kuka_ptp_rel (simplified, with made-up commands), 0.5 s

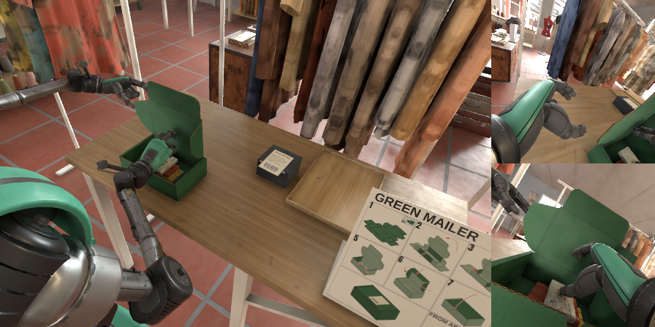R joints 31 14 -67 91 -56 -53 95, 543 79 92, 74 21 -64, 65 2 76, 75, tips 17 10 127, 24 99 125, 6 100 125, -10 40 66, -21 39 60. L joints 52 43 -39 48 132 -53 -23, 649 292 164, 9 -88 -46, -98 -1 -18, 65, tips 15 -7 124, 24 -87 125, 6 -87 125, -9 -40 66, -22 -39 60. Torso joints 292. Base. Camera 24 -500 714, 66 35 -66, 52 -85 7

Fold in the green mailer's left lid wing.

R: PTP_REL {A1 0.62, A2 -0.03, A3 0.46, A4 0.32, A5 1.11, A6 0.17, A7 -1.00}
R: GRIP(96.0)
R: SET_thumb({thumb_x -0.1, thumb_y -8.2, thumb_z -4.5})
L: PTP_REL {A1 -4.30, A2 -5.00, A3 6.89, A4 -5.61, A5 8.96, A6 -1.36, A7 2.86}
L: GRIP(65.6)
